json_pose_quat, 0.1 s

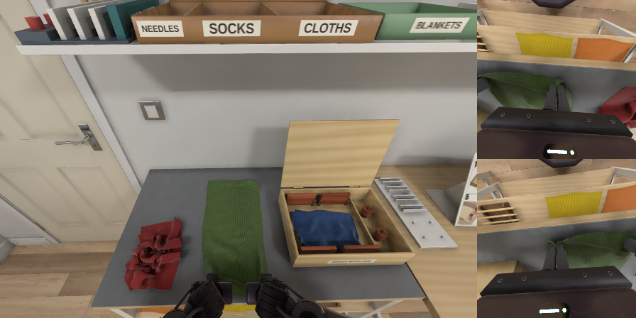R 334 -76 827, 41 0 -91, 0 100 0, 2. L 335 71 826, 41 0 -91, -1 100 0, 2. Base. Head 0 42. Camera 137 0 1547, 74 0 -67, 0 -100 0
{"right": {"position": [0.334, -0.076, 0.827], "rotation": [0.208, -0.002, 0.978, 0.000], "gripper": 0.002}, "left": {"position": [0.335, 0.071, 0.826], "rotation": [0.208, -0.003, 0.978, -0.001], "gripper": 0.002}, "base": [0.000, 0.000, 0.000], "head": [-0.001, 0.734]}

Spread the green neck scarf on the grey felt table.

{"right": {"position": [0.333, -0.075, 0.826], "gripper": 0.000}, "left": {"position": [0.334, 0.073, 0.827], "gripper": 0.000}}
